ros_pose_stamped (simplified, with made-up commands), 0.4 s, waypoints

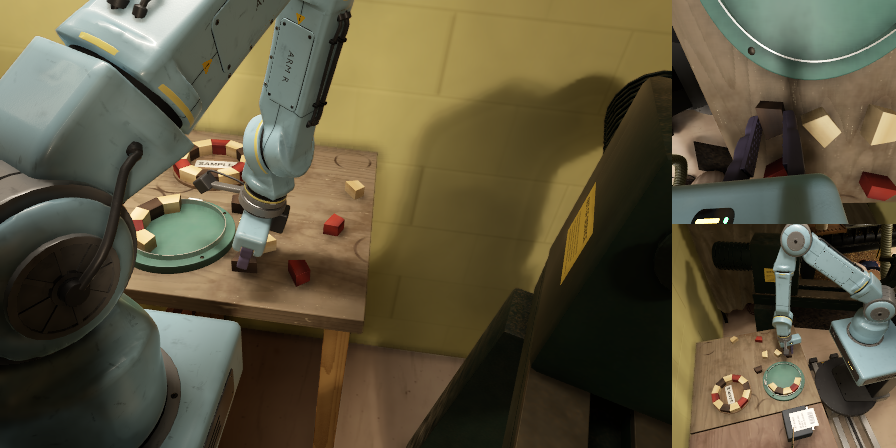R 427 -47 28, -2 26 -97, 100 7 0, 25. Camera -157 -213 513, 81 4 -58, 11 -99 8
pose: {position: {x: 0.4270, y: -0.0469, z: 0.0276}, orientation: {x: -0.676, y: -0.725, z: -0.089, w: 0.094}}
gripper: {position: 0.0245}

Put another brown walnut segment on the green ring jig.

pose: {position: {x: 0.4266, y: -0.0335, z: 0.0563}, orientation: {x: -0.678, y: -0.724, z: -0.089, w: 0.094}}
gripper: {position: 0.0004}
